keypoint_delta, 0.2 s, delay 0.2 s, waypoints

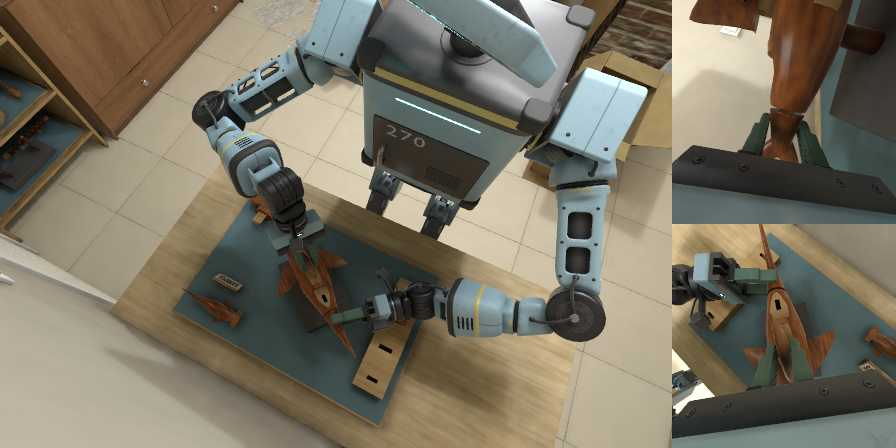R -61 819 276, 22 88 -42, -89 0 -46, 18. L 3 891 159, -97 1 -23, 1 100 -1, 38. Base. Camera 1030, 0 91 42, 100 0 0

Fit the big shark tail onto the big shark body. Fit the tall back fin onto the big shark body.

R501513498484501492516500508 L497500503499462503500538502 B500500500
